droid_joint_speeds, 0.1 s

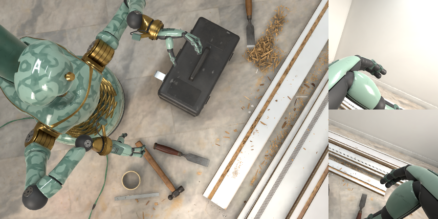R joints 141 36 70 140 71 58 -52, 340 -13 398, 13 46 -88, 99 -6 11, 69, tips 13 -2 105, 20 78 106, 5 81 105. L joints 150 101 91 136 68 69 -77, 351 301 591, 84 -46 -27, -54 -76 -37, 69, tips 13 2 105, 20 -78 106, 5 -81 105. Torso joints 11. Camera 458 14 1644, -7 10 -99, 84 54 -1

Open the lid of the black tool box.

[-0.53, -0.05, -0.58, -0.35, -0.79, -0.47, -0.81, 0.23, 0.000, 0.000, 0.000, 0.000, 0.000, 0.000, 0.000, -0.012, 0.000, -0.31, -0.01, -0.62, 0.22, -0.96, -0.45, 1.38, 0.40, 0.001, -0.033, 0.000, 0.000, 0.047, 0.002, 0.000, 0.045, 0.000, 0.000]
